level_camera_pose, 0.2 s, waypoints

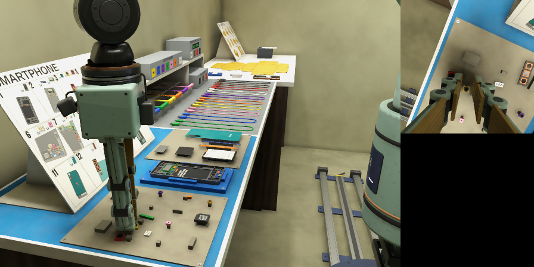R -135 345 530, 0 100 0, -1 0 100, 20. Camera 1181, 0 35 94, 100 1 0
R466586383500600500499500600020

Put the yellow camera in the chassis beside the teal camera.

R466588383500600500500500600020
